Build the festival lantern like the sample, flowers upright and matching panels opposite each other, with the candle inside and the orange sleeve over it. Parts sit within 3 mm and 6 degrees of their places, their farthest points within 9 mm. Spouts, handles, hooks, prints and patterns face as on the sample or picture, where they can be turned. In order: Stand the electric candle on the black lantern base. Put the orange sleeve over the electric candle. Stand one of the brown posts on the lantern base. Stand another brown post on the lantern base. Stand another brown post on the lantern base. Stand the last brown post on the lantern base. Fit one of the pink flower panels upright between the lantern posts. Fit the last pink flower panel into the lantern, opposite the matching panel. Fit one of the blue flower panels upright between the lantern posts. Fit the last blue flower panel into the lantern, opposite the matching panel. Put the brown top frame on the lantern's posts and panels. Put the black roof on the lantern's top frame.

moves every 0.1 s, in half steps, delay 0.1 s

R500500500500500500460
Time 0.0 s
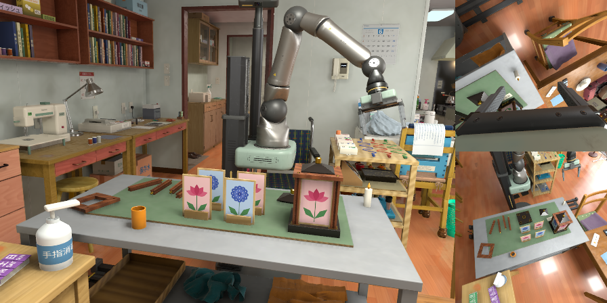C512 R631542537507590458581470450110e567444612

R498504499501504498460
R497508500504510495460
R494514501506518489485
R491518498508526486500
R491522498509530484500
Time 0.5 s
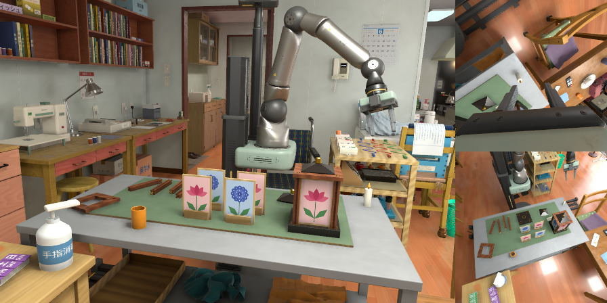C512 R630545537509592461572467438056e567444611

R491524498509530482500
R491524498509532482500
R491524498509532482500
R493524500507530480500
R491522498507530480500
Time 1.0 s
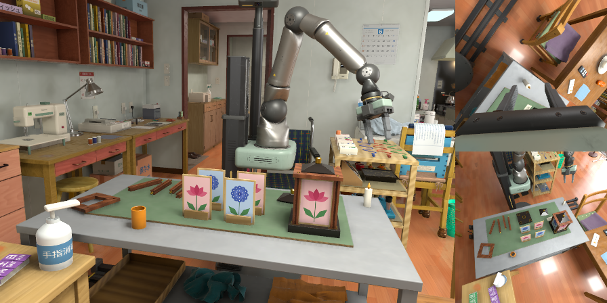C512 R627553537515593465540462417056e567445608

R491522498507532480500
R492522497506530479500
R492522497505530476500
R492522497505530476500
R492522497504530478500
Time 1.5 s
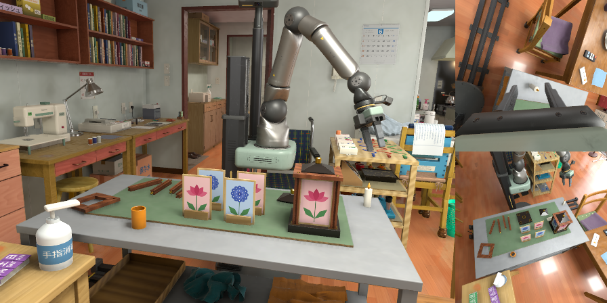C512 R625558536523591465509462408056e566445607

R492522497504530478500
R492522497502530477500
R492520497500530477500
R492520497500528477500
R492520494500528477500
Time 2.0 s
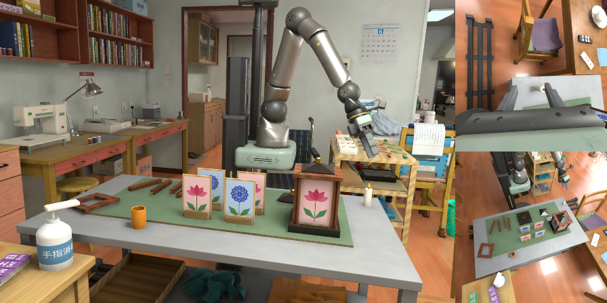C512 R623564535532585458474466410056e568446606

R490520493500530477500
R494520495497530478500
R491520496496532479500
R489518494497532480500
R490518493497532480500
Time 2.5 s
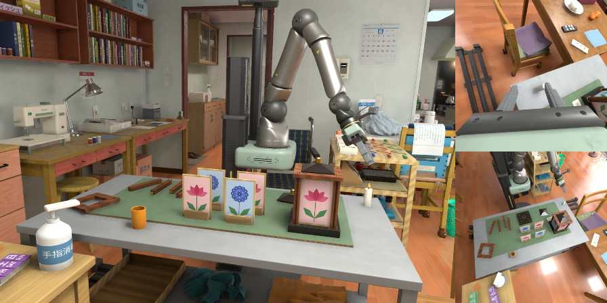C512 R621570533535577447442473423056e575448605

R490520493494532481500
R489520494494532481500
R488518496496532482500
R488518493496532482500
R489518494493532482500
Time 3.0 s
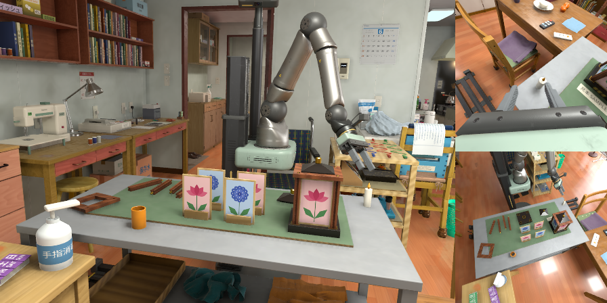C512 R618575531529569433417483446056e583451602

R489518494493534482500
R488518496495534484500
R488520496495532484500
R488518496495532484500
R490516497495528486500
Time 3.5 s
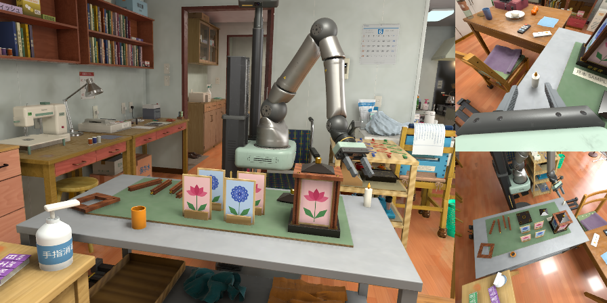C512 R614580530517561422403496476056e593457598

R492512497497520490500
R497506498499510494500
hold
hold
R500500500
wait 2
R502510487500500500492
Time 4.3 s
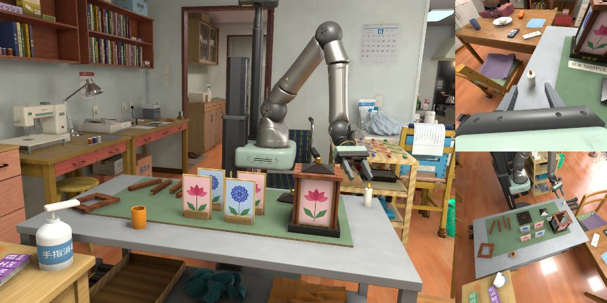C512 R613582530512559420401500485056e595459597

R504522471
R506532459
R506534455
R507532458
R505526464
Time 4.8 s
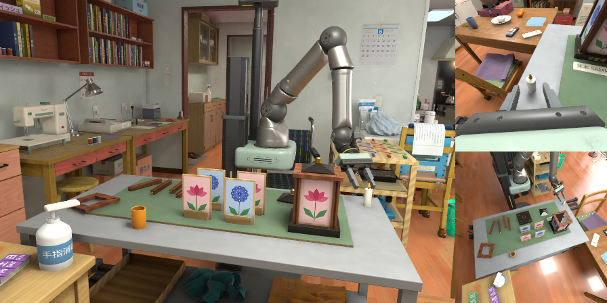C512 R615589520512559420401500485048e599467588

R503520472
R502518477
R501510486
hold
hold
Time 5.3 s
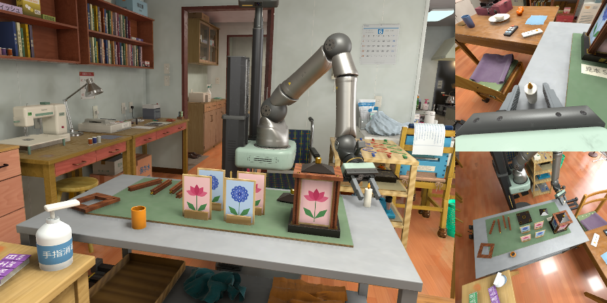C512 R615593514512559420401500485048e601471584

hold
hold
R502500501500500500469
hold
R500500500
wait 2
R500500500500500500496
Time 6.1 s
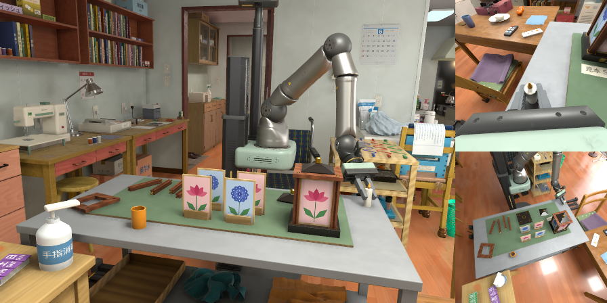C512 R615593514512559420401500485021e601471584

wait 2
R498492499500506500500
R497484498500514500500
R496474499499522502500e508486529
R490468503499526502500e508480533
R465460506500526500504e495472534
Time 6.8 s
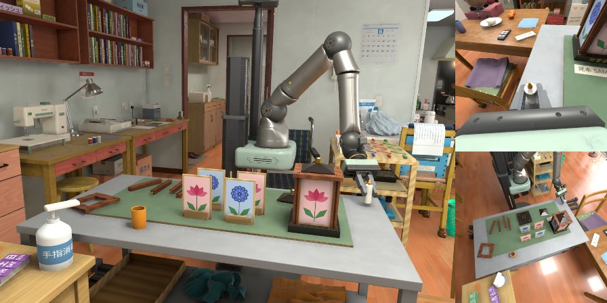C512 R614588514500559419400500500022e602468590

R436456509500524500500
R416460512500520500500
R406464515500518500500
R401468516500516500500
R398470516500518500500
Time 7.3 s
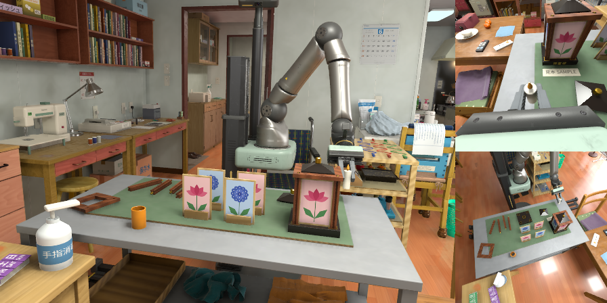C512 R591577518485559421402500519021e592458596

R396474515500520500500
R396478515500522500500
R395484516500526500500
R394490518502528501500
R394496518500528503500e470494490
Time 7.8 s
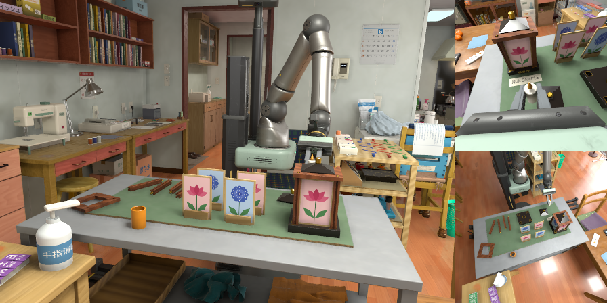C512 R562572522468559426408500540021e582453598

R392502517499530502500
R392506517500532500500
R394506521500532500500
R394508521500532500500
R394512521500530500500
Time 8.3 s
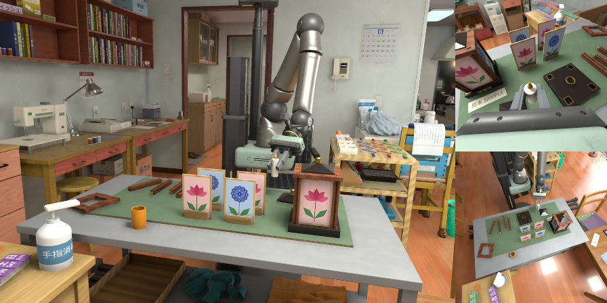C512 R532573528447559439424500565021e576454592

R396514519500530500500
R396516519500532500500
R400520520502530501500
R411524518502526501500
R444530511500518500500e481528456
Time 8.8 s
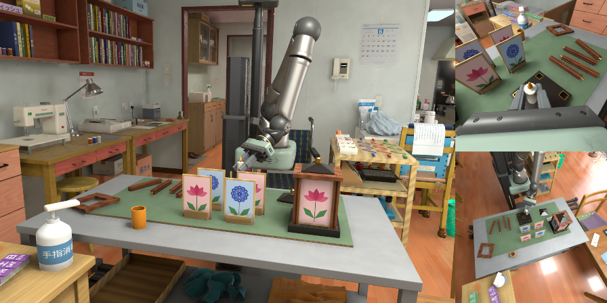C512 R505578533432559456445499584021e570460580

R478532503
R496522502
hold
hold
hold
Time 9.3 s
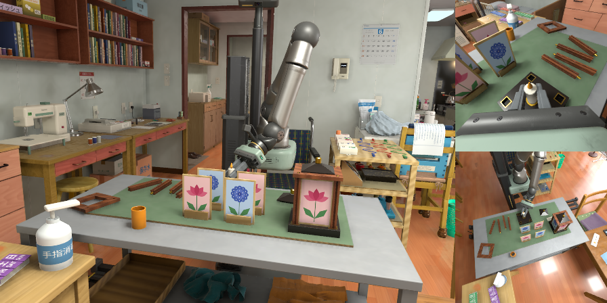C512 R502583533431559458448500585021e569463575

hold
R498502499
R497506498
R498510499
R500510500
R500510500
R500512500
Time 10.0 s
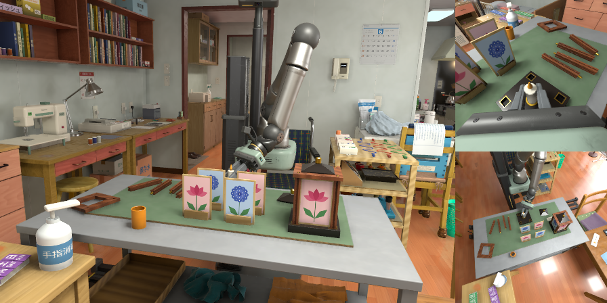C512 R501585533431559458448500585021e568466573

hold
hold
hold
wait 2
R500500500500500500519
hold
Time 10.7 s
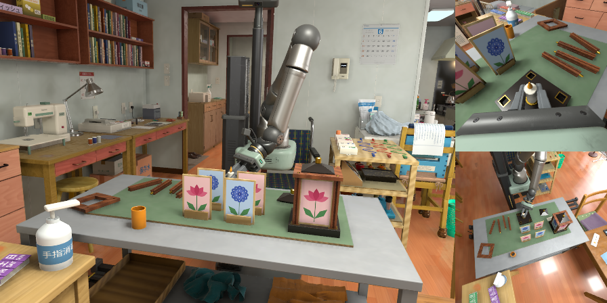C512 R501586533431559458448500585033e568466572

hold
hold
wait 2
R509492504
R519480512
R530466520
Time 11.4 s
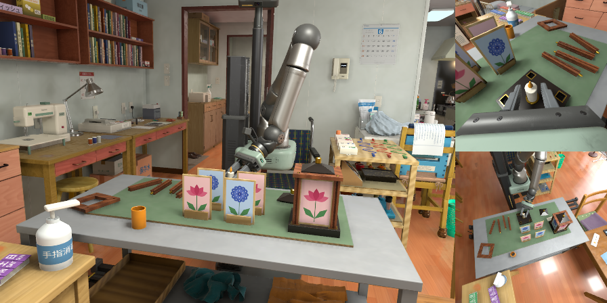C512 R504583535431559458448500585040e570464574

R538452523
R533440520
R519436512
R508450506
R504466501
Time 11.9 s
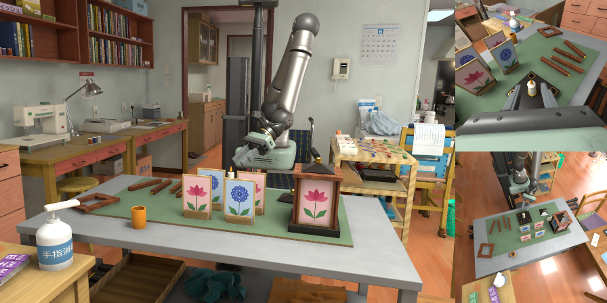C512 R510570539431559458448500585040e571452593

R501482498
hold
hold
hold
B498500500
B492500500
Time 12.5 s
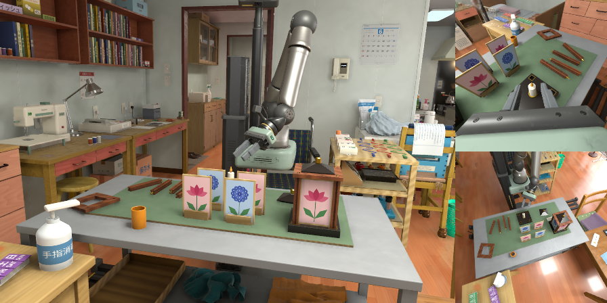C512 R510567539431559458448500585040e570450596

B483500500
R497500500 B473500500
B464500500
B457500500
B451500500
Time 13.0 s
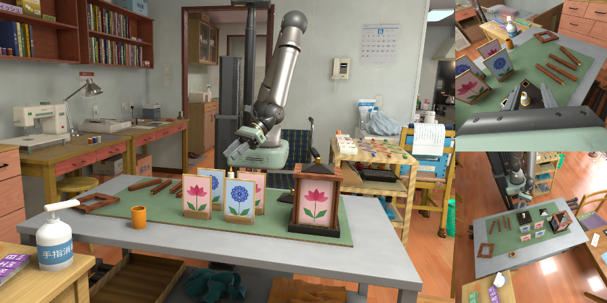C512 R497567542431559458448500585040e555450600

B445500500
B440500500
B436500500
B433500500
B432500500
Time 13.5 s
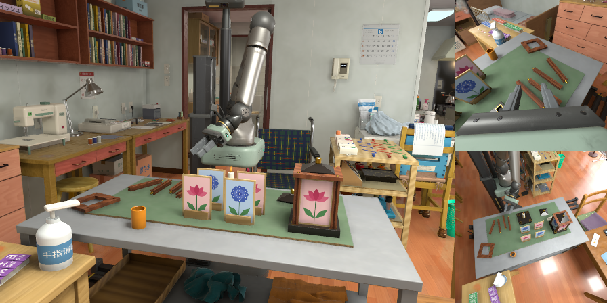C512 R462567551431559458448500585040e522450608

B432500500
B434500500
B436500500
B439500500
B444500500
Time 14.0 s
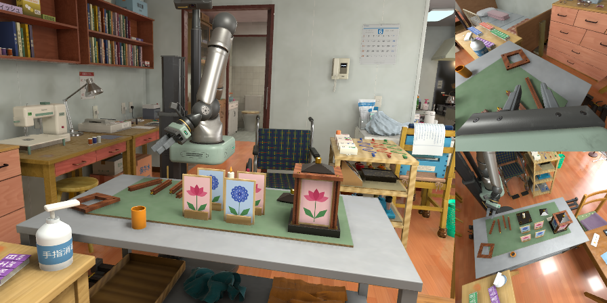C512 R429567559431559458448500585040e486450617

B450500500
B456500500
B463500500
B472500500
B481500500
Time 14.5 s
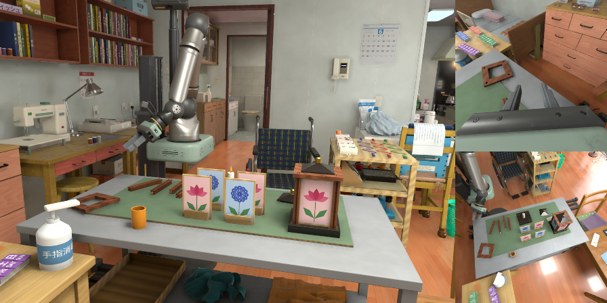C512 R405567565431559458448500585040e464450622

B490500500
hold
hold
R509504482500496500524 B500500500
R520508460500490500500
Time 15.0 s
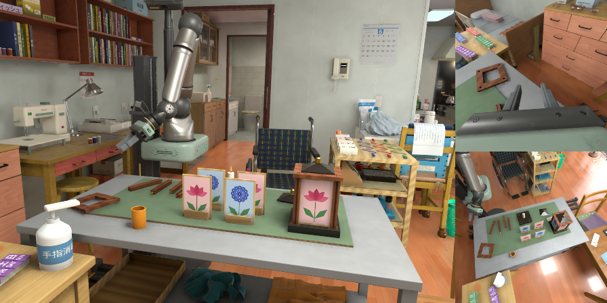C512 R402567565431559458448500585040e462451622

R532512434499482502500
R544516415499476502500
R549520404497476500500
R550520403497474500500
R552520401499472502500
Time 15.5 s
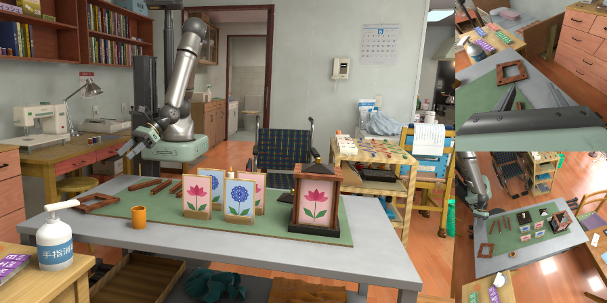C512 R412572544440558445433500574064e468458612

R552518401499474502500
R550518400497474500500
R550518403498472499500
R550518403498472499500e490532460
R552518401497474500500e488536459
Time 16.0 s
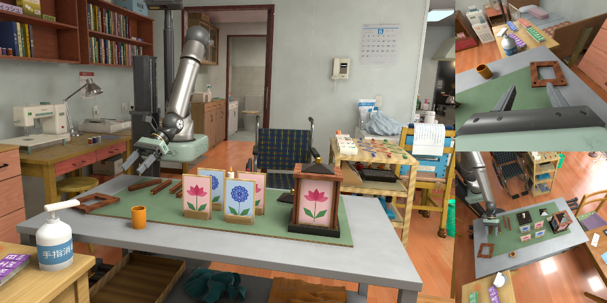C512 R426577517455557431416500554064e469468601

R552520401499474502500e488538459
R552518404499472502500
R551516406497474500500
R547516410497476500500
R537514430497480500500
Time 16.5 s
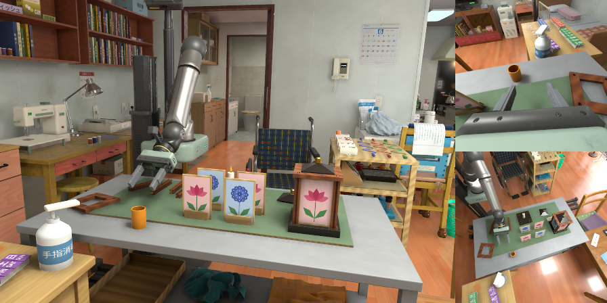C512 R441582490473555421405500533064e467479590

R524508455498486499500
R511502478500492500500
hold
R500500500
hold
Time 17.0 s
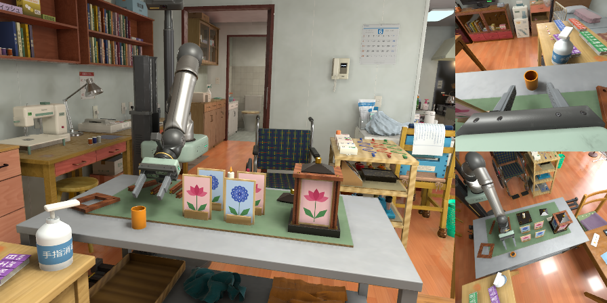C512 R445584481480554419403500524064e465482587

hold
R497510488
R493520472
R492528461
R490530457
R490528460
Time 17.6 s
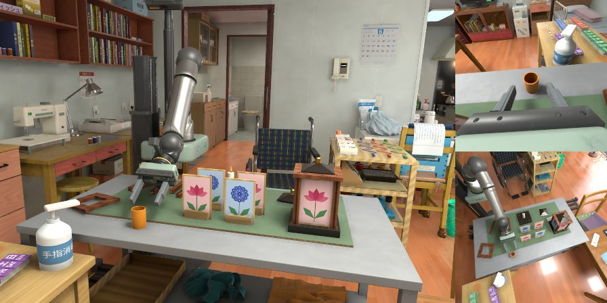C512 R444589475480555419403500524064e464491582

R492524467
R493518472
R494514478
R496508489
hold
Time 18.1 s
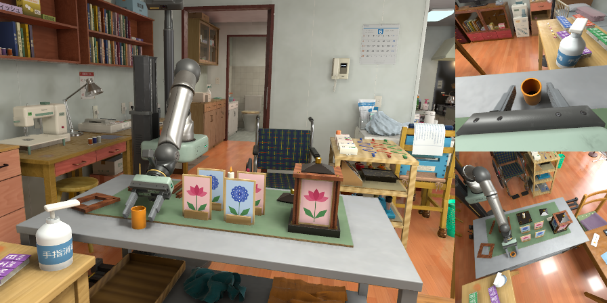C512 R442594467480555419403500524064e463498578

hold
hold
hold
R501500498500500500470
hold
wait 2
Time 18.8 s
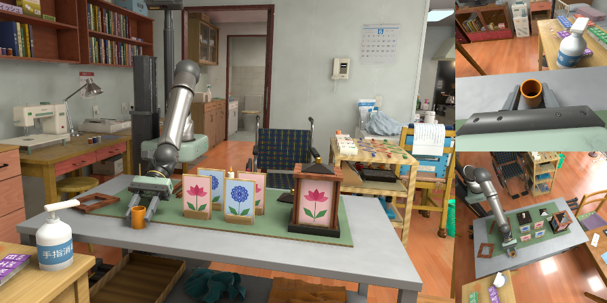C512 R442594467480554419403500524037e463498578

hold
hold
R500480503500496500500
R506460509500490500500
R518452539500488500500
R530456570500488500500
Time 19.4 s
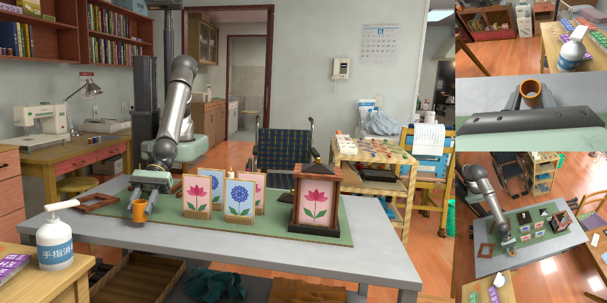C512 R443588471484554418402500518037e459490581

R540460587498490499500
R543468592501492498500
R552472594503492500500
R556470592500492500500e513442552
R561470586500492500500
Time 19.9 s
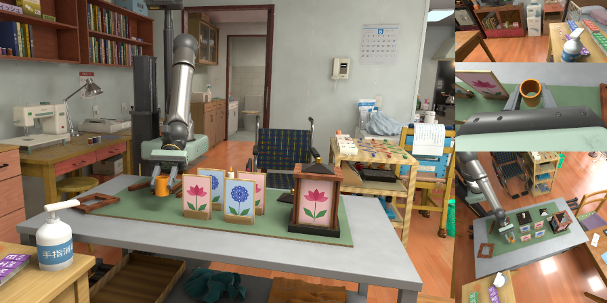C512 R456578496492554416400500510037e460471595

R566470582500490500500
R574470578500488500500
R579470572500488500500
R585472566500490500500
R587472560500492500500
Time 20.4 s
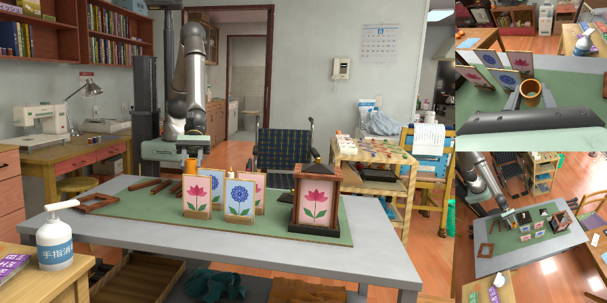C512 R477569517501554416400500499037e467459610

R591470556500492500500
R592472551500492500500
R592478547500492500500
R587484540500490500500e522492531
R558504526500488500500e509500504
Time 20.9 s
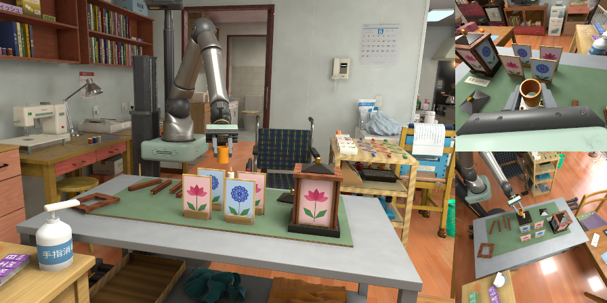C512 R504563531509554416401500490037e475455623

R524522508500486500500
R506520499
hold
hold
hold
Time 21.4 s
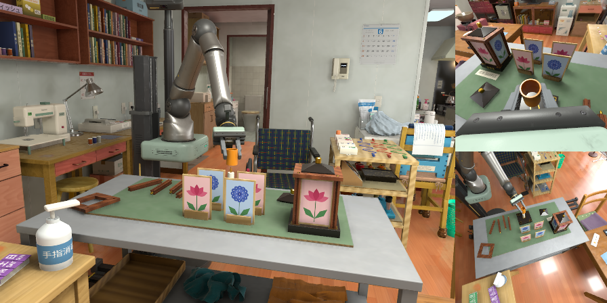C512 R505566532513554417401500485037e476456620

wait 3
R497518500
R496538499
R497558498
R500568500
R500566500
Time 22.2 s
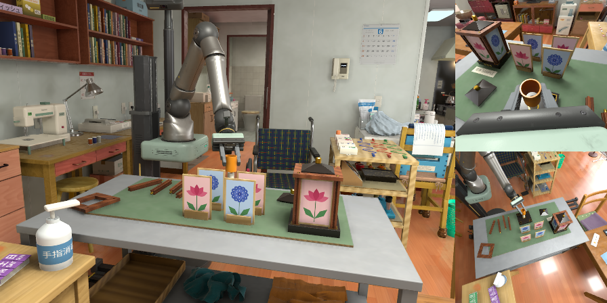C512 R505576532513554417401500485037e480463613

R499552502
R499534502
R500520500
R500514500
R500512500
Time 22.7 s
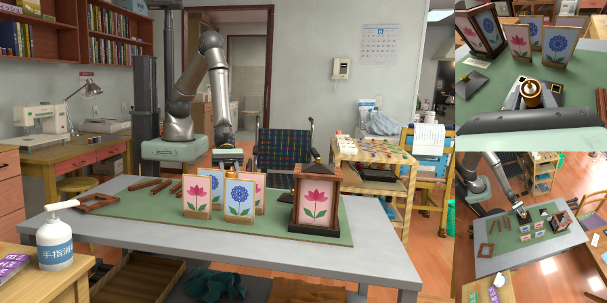C512 R505586532513554417401500485037e484469607

R500506500
R500502500
hold
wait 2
R500500500500500500518
hold
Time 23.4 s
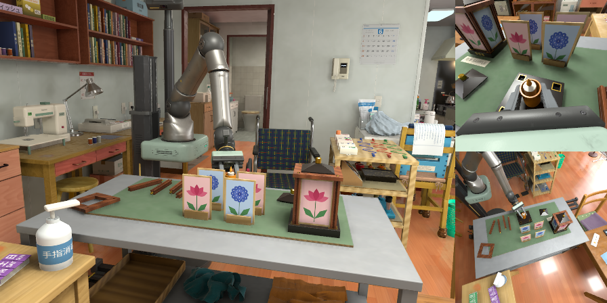C512 R505588532513554417401500485037e484470606

hold
hold
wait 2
R498492513507500500500
R497484528514502501500
R493474540521506498500
